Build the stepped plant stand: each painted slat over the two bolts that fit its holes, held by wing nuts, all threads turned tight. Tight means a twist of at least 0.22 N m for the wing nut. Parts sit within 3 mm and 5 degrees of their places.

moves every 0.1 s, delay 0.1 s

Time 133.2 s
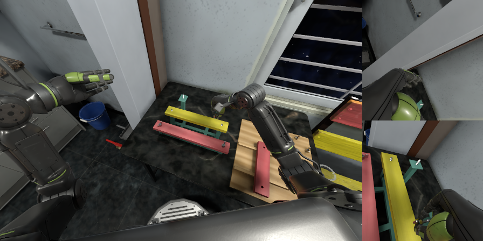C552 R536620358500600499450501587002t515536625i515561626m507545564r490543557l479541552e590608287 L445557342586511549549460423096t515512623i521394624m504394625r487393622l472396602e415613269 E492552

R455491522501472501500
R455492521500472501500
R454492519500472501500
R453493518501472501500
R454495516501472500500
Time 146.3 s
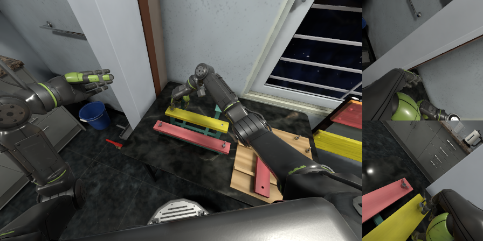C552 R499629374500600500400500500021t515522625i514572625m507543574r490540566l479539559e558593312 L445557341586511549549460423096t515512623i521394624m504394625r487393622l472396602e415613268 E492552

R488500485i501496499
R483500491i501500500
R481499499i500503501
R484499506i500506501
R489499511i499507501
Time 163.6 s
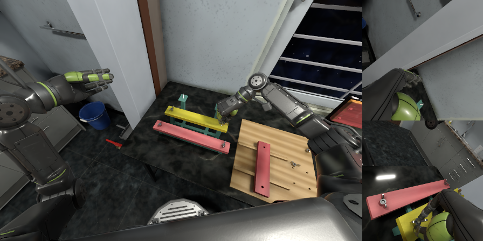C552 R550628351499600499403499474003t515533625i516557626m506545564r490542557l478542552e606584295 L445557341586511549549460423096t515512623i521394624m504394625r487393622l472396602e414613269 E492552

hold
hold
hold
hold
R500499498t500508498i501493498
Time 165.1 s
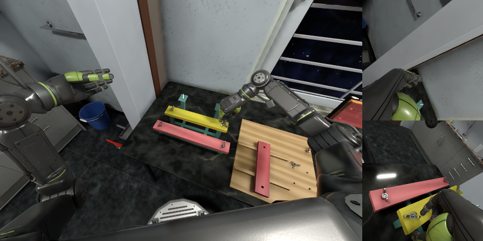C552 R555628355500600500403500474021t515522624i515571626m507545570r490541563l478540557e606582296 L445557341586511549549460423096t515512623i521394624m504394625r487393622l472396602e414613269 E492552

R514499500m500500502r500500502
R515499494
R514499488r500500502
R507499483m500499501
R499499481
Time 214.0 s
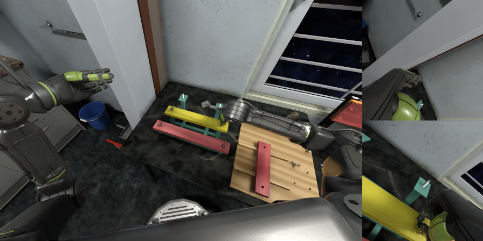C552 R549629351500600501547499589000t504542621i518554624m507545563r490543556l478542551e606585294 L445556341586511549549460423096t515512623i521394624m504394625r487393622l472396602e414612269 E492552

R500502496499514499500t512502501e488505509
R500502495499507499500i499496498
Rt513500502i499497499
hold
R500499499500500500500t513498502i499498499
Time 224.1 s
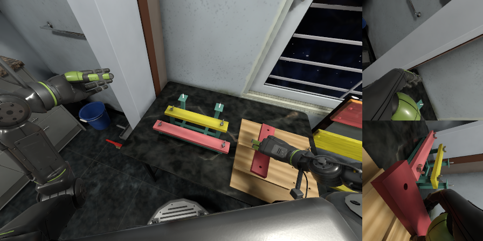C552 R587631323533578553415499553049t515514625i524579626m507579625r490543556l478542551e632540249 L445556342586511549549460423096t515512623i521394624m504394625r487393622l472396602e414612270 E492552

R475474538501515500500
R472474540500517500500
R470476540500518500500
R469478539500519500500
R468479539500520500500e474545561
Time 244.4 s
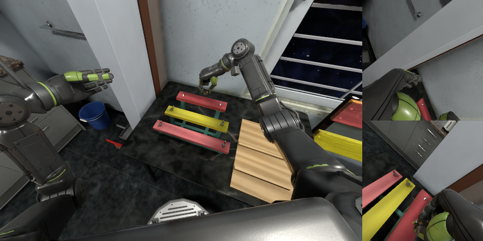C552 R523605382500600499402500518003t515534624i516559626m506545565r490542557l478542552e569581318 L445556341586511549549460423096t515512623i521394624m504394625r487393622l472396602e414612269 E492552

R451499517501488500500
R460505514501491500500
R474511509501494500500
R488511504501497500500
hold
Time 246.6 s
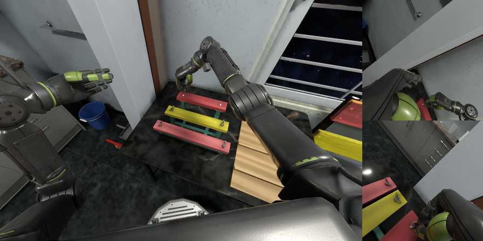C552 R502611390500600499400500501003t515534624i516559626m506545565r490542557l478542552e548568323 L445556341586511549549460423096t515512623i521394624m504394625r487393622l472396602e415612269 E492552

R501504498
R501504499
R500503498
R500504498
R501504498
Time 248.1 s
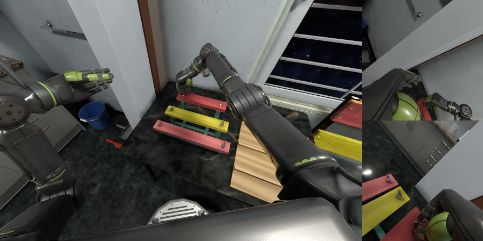C552 R502617391499600499400499500003t515534624i516559626m506545565r490542557l478542552e547568323 L445557341586511549549460423096t515512623i521394624m504394625r487393622l472396602e415612269 E492552

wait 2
Rt500504499i500496499
Rt500501500i500499500
R502497498t500498500i500502500
R504496497501500499500t500496500i500504500
R505497497t500491499i499509499m500500502r500500502l500499501
R505497498t500490500i500512499m500498504r500499504
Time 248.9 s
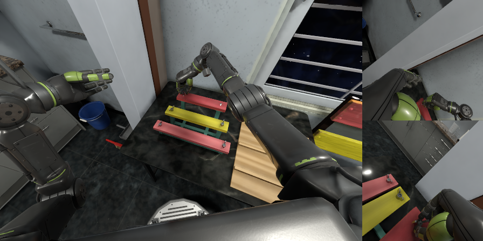C552 R503616390500600499400500500008t515531625i515563626m506545565r490542557l478542552e549570323 L445556341586511549549460423096t515512623i521394624m504394625r487393622l472396602e415612269 E492552

R506497503m500500503l501498503
R508498508501500500500i500504500m500500502l501498504
R510498507i500499500m500500506r500500502l501499506e480460505
R509498502r500500502e488472503
R506498498r500500502
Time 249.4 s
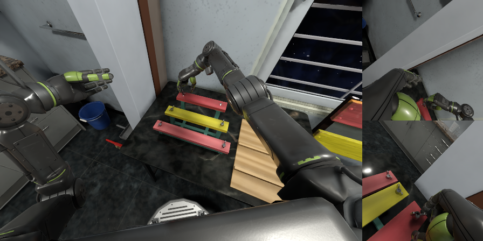C552 R507616394500600500400500501022t515522625i515575626m506544569r490541562l479539557e544560324 L445556341586511549549460423096t515512623i521394624m504394625r487393622l472396602e415612269 E492552

Ri500495500r500500502
Rm500500501r500500502
Ri500494499r500500502
Ri500493499
hold
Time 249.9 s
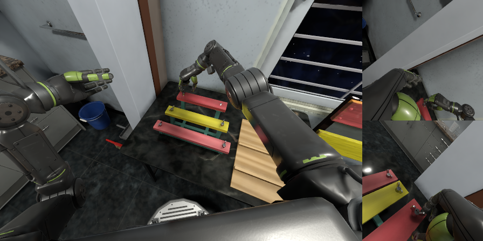C552 R508615394500600500400500500022t515522625i515574626m506543574r490541565l479539559e543557324 L445556341586511549549460423096t515512623i521394624m504394625r487393622l472396602e415612269 E492552

Ri500493499e497495499
R502499496
B501500500
R502499496
Ri501494499 B501500500
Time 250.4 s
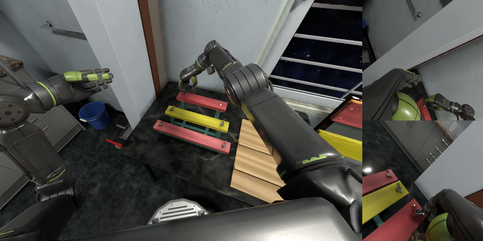C552 R508615394500600500400500500021t515522625i514572626m506543574r490541566l479539559e542554325 L445556341586511549549460423096t515512623i521394624m504394625r487393622l472396602e415612269 E492552

hold
hold
R501499497
hold
R502496497
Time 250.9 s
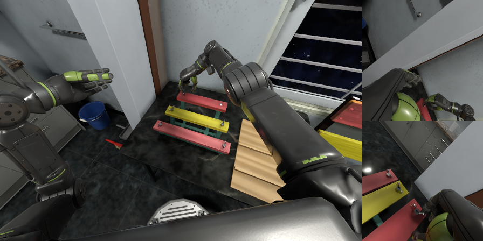C552 R507616394500600500400500500020t515522625i515570625m506543574r490541566l479539559e541554324 L445556341586511549549460423096t515512623i521394624m504394625r487393622l472396602e415612269 E492552

R502492497
R502488499e509510501
R502486497500500501500i500496499e518528501
R500489491e525541497
R495494483i500501500e524542495
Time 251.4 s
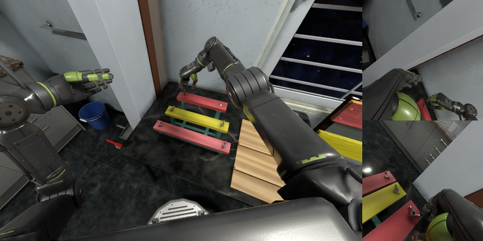C552 R507612394500600500400500500018t515522625i515568625m506543574r490541566l479539559e545559324 L445557341586511549549460423096t515512623i521394624m504394625r487393622l472396602e415612269 E492552

R492500481i500504501
R494505489
R498509496
R499510499
R501507503
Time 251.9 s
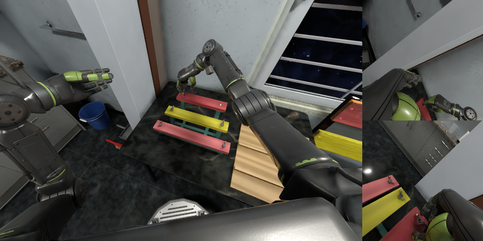C552 R505614389500600500400500500020t515522625i515571625m506543574r490541566l479539559e552573322 L445556341586511549549460423096t515512623i521394624m504394625r487393622l472396602e415612269 E492552

R504502510
R508499511
R511499507
R514499503
R516498498
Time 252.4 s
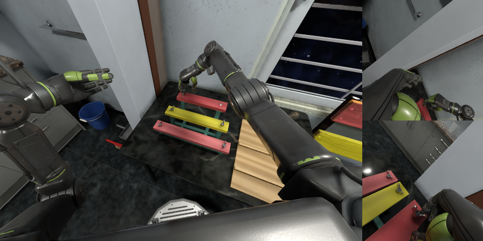C552 R508615393499600500400499500021t515522625i515574626m506543574r490541566l479539559e547562324 L445556341586511549549460423096t515512623i521394624m504394625r487393622l472396602e415612269 E492552

R517499492
R517500486i500494499
R511500481i501493499
R501500478i501493499
R492500480i501495499
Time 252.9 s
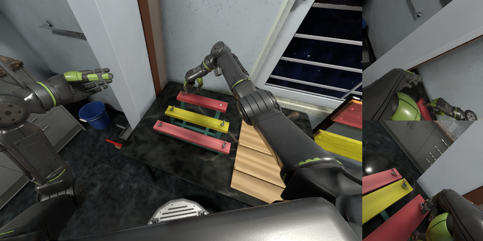C552 R514615389500600501400500501020t515522625i514571625m506543574r490541566l479539559e559577320 L445556341586511549549460423096t515512623i521394624m504394625r487393622l472396602e414612269 E492552

R485500487i501498500
R482500495
R482499502i500505501
R485500508i499508502
R490500513i498509502
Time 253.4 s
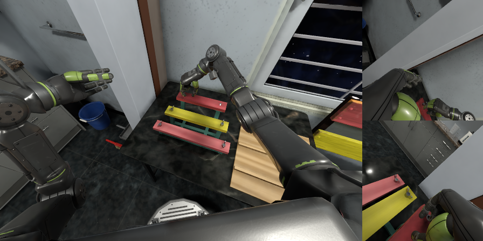C552 R507615386500600500400500500017t515522625i517564624m506543574r490541566l479539559e556579320 L445556341586511549549460423096t515512623i521394624m504394625r487393622l472396602e414612269 E492552

R496500514i498507501
R502498513i498506500
R508498511i498505500
R513498508
R515499503i499499500
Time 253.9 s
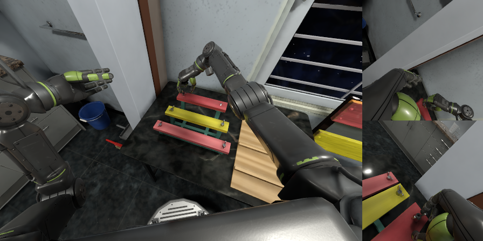C552 R507616393500600500400500500023t515522625i515576626m506543574r490541566l479539559e546562324 L445556341586511549549460423096t515512623i521394624m504394625r487393622l472396602e415612269 E492552

R517499498i499496500
R517499492i500494499
R517500486i501492499
R511500481i502490499
R501500478i502490499
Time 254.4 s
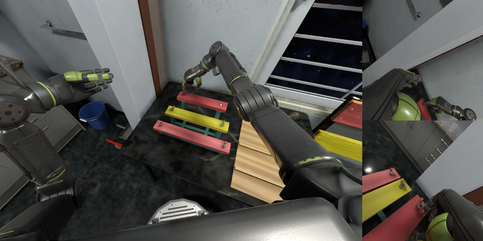C552 R514616391500600501400500501023t515522625i514576625m506543574r490541566l479539559e557575321 L445556341586511549549460423096t515512623i521394624m504394625r487393622l472396602e415612269 E492552

R492500480
R485500486
R482500494
R482500502i500504501
R485500508i499508502
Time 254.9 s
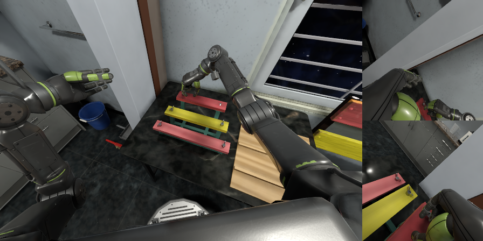C552 R508616385500600500400500500015t515522625i517561623m506543574r490541566l479539559e556579320 L445556341586511549549460423096t515512623i521394624m504394625r487393622l472396602e414612269 E492552

R490500514i498512503
R496500519i497514502
R502500517i497507500
R508499512i497505500
R513498507
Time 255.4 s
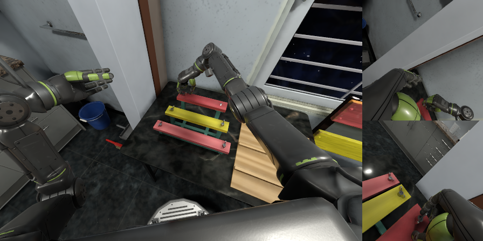C552 R506616392500600499400500500022t515522625i515575626m506543574r490541566l479539559e547565324 L445557341586511549549460423096t515512623i521394624m504394625r487393622l472396602e415612269 E492552

R515497502i499498500
R516498498i500496500
R516499493i500494499
R515500487i501492499
R511500481i501490499
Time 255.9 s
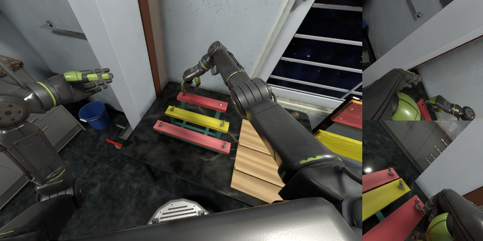C552 R513616393500600500400500500024t515522625i513579626m506543574r490541566l479539559e554571323 L445556341586511549549460423096t515512623i521394624m504394625r487393622l472396602e415612269 E492552

R502500478i502490499
R493500479i502492499
R485500485
R482501493
R481500501
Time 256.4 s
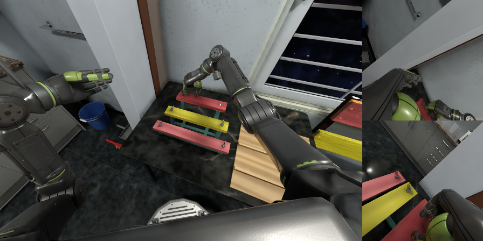C552 R510616385500600500400500501017t515522625i516564624m506543574r490541566l479539559e557581320 L445556341586511549549460423096t515512623i521394624m504394625r487393622l472396602e414612269 E492552

R485500507i499505502
R490500511i498507502
R496500513i498507502
R501499513i498507501
R507499511i498505500
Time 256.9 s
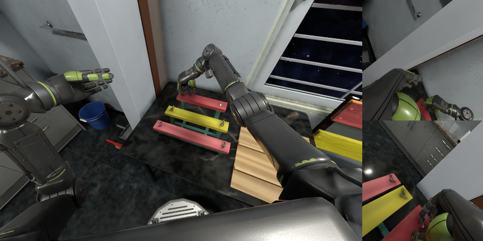C552 R505617390500600500400500500020t515522625i515570626m506543574r490541566l479539559e549569323 L445556341586511549549460423096t515512623i521394624m504394625r487393622l472396602e415612269 E492552

R511499508
R514499504e492473504
R515498499i500497499e510501502
R516498495i500495499e522524498
R516501488i501493499
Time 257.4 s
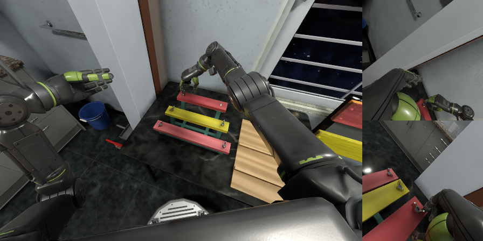C552 R511616394500600500400500500023t515522625i514578626m506543574r490541566l479539559e550565324 L445556341586511549549460423096t515512623i521394624m504394625r487393622l472396602e415612269 E492552

R514499484i502492499
R509494486i502491499
R503489491i502492499
R495487494
R489490494i500501501
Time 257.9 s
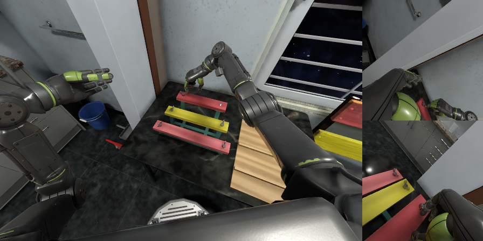C552 R514614389500600500400500501019t515522625i516568624m506543574r490541566l479539559e558574322 L445556341586511549549460423096t515512623i521394624m504394625r487393622l472396602e414612269 E492552

R482494492
R480498491i500503501
R487499494i500501500
R495499497
R500499498
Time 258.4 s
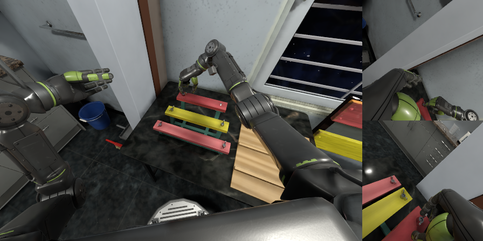C552 R507612387500600500400500500020t515522625i516571626m506543574r490541566l479539559e556576321 L445556341586511549549460423096t515512623i521394624m504394625r487393622l472396602e415612269 E492552

hold
R501499498
R499503498
R497508498
R498510498
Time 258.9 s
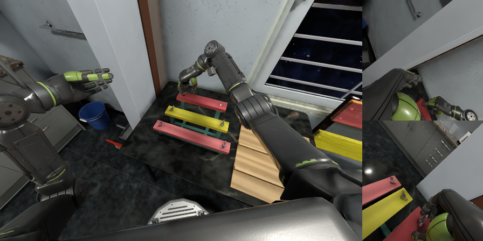C552 R506614387500600500400500500020t515522625i516571625m506543574r490541566l479539559e555577321 L445556341586511549549460423096t515512623i521394624m504394625r487393622l472396602e415612269 E492552

R500509499
R499506501
R498502503
R498499505
R499498506
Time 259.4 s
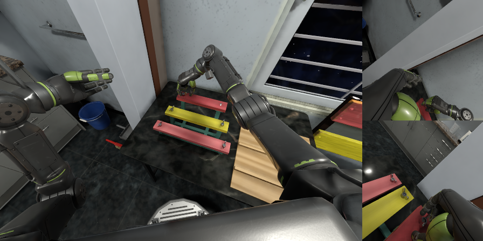C552 R505617388500600500400500500020t515522625i516571625m506543574r490541566l479539559e552575321 L445556341586511549549460423096t515512623i521394624m504394625r487393622l472396602e415612269 E492552

hold
R501498500
hold
Ri499501500
hold
Re502496501
Re505493502
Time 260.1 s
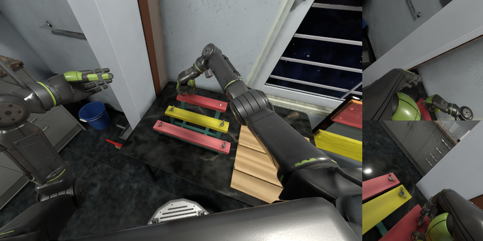C552 R505617390500600500400500500020t515522625i515571625m506543574r490541566l479539559e551572322 L445556341586511549549460423096t515512623i521394624m504394625r487393622l472396602e415612269 E492552

Ri499500500e506491503
hold
Re504492503
Re505490503
Re505490502
